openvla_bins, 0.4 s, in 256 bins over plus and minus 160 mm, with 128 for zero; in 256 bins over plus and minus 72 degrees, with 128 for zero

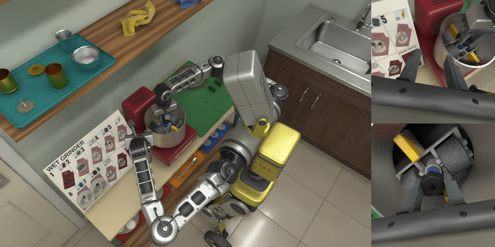R -100 -18 1405, 0 57 82, -90 36 -26, 36. L -195 43 1219, -13 -25 96, 98 -14 10, 40. Base. Camera 1348, 0 -57 -82

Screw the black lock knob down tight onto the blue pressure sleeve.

128 129 129 128 175 195 0 128 128 128 128 128 128 93 128 128 128
